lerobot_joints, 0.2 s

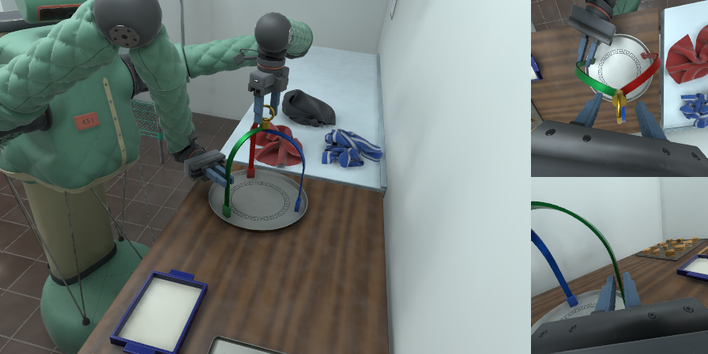R joints 128 -7 -134 133 46 -112 -22, 607 45 123, 97 -24 -1, -24 -97 0, 14. L joints 106 46 -80 115 110 -105 -110, 642 162 288, 0 0 -100, 5 100 0, 58. Torso joints 545. Base. Camera 1115 -634 716, -41 72 -56, 84 54 8
{"right_j1.pos": 128.4, "right_j2.pos": -7.3, "right_j3.pos": -133.6, "right_j4.pos": 133.5, "right_j5.pos": 45.9, "right_j6.pos": -111.9, "right_j7.pos": -22.4, "right_grip.pos": 13, "left_j1.pos": 106.3, "left_j2.pos": 46.0, "left_j3.pos": -79.6, "left_j4.pos": 115.0, "left_j5.pos": 109.7, "left_j6.pos": -104.6, "left_j7.pos": -110.1, "left_grip.pos": 53, "t1.pos": 544.7, "forward.pos": 0.0, "left.pos": 0.0, "turn_left.pos": 0.0}

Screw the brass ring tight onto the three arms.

{"right_j1.pos": 128.3, "right_j2.pos": -8.4, "right_j3.pos": -132.4, "right_j4.pos": 134.4, "right_j5.pos": 47.6, "right_j6.pos": -113.5, "right_j7.pos": -21.3, "right_grip.pos": 13, "left_j1.pos": 109.8, "left_j2.pos": 45.9, "left_j3.pos": -82.5, "left_j4.pos": 114.4, "left_j5.pos": 111.5, "left_j6.pos": -103.5, "left_j7.pos": -110.9, "left_grip.pos": 53, "t1.pos": 545.7, "forward.pos": 0.0, "left.pos": 0.0, "turn_left.pos": 0.0}
